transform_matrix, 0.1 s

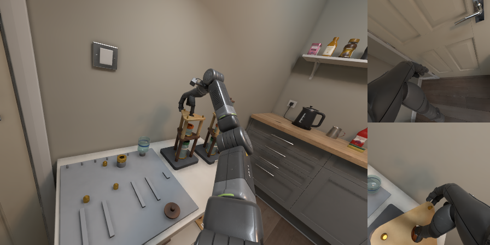R 373 -766 274, -2 -1 -100, 91 -42 -2, 62, tips 18 4 125, 21 82 126, 3 80 127, -10 40 66, -22 40 59. L 568 79 383, 0 0 -100, -100 0 0, 96, tips 15 12 123, 21 -106 124, 4 -106 125, -13 -107 122, -28 -104 102. Base. Head -68 17. Camera 161 -90 498, 27 -89 -37, -90 -37 23
right matrix: 0.419 0.908 -0.024 0.373 0.908 -0.420 -0.013 -0.766 -0.022 -0.016 -1.000 0.274; gripper: 0.062; thumb: 0.018 0.004 0.125; index: 0.021 0.082 0.126; middle: 0.003 0.080 0.127; ring: -0.010 0.040 0.066; little: -0.022 0.040 0.059
left matrix: -0.001 -1.000 -0.001 0.568 -1.000 0.001 0.001 0.079 -0.001 0.001 -1.000 0.383; gripper: 0.096; thumb: 0.015 0.012 0.123; index: 0.021 -0.106 0.124; middle: 0.004 -0.106 0.125; ring: -0.013 -0.107 0.122; little: -0.028 -0.104 0.102
base: 0.000 0.000 0.000
head: -1.189 0.297

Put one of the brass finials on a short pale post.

right matrix: 0.419 0.908 -0.023 0.373 0.908 -0.420 -0.013 -0.766 -0.021 -0.016 -1.000 0.274; gripper: 0.073; thumb: 0.016 0.001 0.124; index: 0.022 0.089 0.125; middle: 0.005 0.089 0.126
head: -1.186 0.298
